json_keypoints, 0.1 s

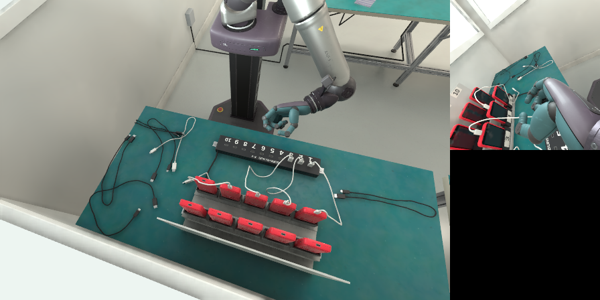R 506 232 190, 88 -24 -41, -32 -94 -15, 10, tips 18 29 106, 18 64 108, 6 44 75, -10 40 66, -21 39 60. Base. Camera 865 214 754, -42 -18 -89, -29 96 -6
{"arm": {"points": [400.1, 260.7, 238.7, 510.9, 246.4, 192.3, 501.3, 218.4, 187.8], "thumb": [17.5, 29.1, 106.4], "index": [17.9, 64.5, 107.9], "middle": [6.2, 43.5, 74.5], "ring": [-9.8, 40.1, 66.4], "little": [-21.2, 39.2, 59.8]}, "base": [0.0, 0.0, 0.000]}

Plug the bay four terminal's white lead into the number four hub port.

{"arm": {"points": [417.4, 233.4, 220.0, 525.8, 210.0, 171.7, 511.0, 186.8, 159.2], "thumb": [17.7, 28.8, 106.3], "index": [18.0, 65.1, 107.6], "middle": [6.3, 43.6, 74.8], "ring": [-10.2, 40.1, 65.6], "little": [-21.3, 39.3, 59.2]}, "base": [0.3, -0.1, 0.000]}
